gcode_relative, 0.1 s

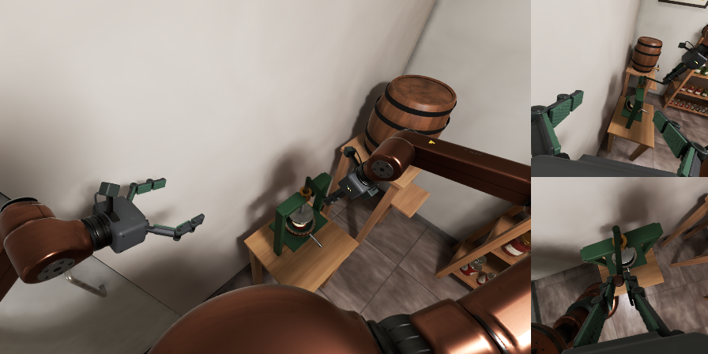R 422 -350 1236, 32 15 -94, 38 -93 -2, 21. L 440 89 1375, 53 -71 -47, -83 -55 -11, 138. Camera 60 -21 1863, 62 -17 -77, -27 -96 0

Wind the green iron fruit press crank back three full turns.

T1 G91 G1 X0.1 Y0.1 Z0.0 A0.0 B0.0 C0.0 S15.1
T2 G91 G1 X0.0 Y0.1 Z0.0
